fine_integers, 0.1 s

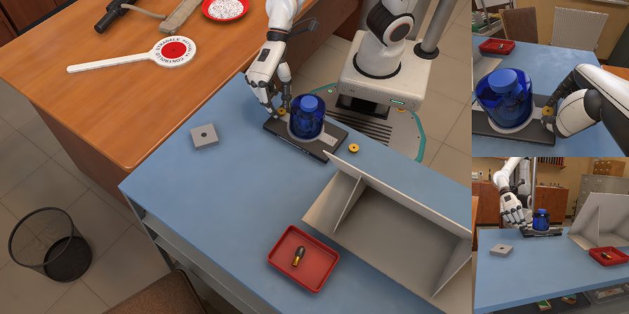R 499 -222 49, 23 41 -88, 90 -44 2, 7, tips 19 47 176, 22 88 179, 9 64 89, -14 61 79, -31 59 72. Base. Camera 1239 -5 926, -50 -26 -82, -39 92 -5
49916,-22217,4885,-24054,-15006,-6215,747,1899,4725,17609,2164,8790,17874,886,6415,8908,-1400,6109,7943,-3097,5931,7230,0,0,0

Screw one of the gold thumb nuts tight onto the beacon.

49832,-22291,5025,-24080,-14979,-6200,0,1945,4771,17559,2213,8694,17824,867,6431,8922,-1427,6110,7919,-3030,5892,7276,-5,8,3
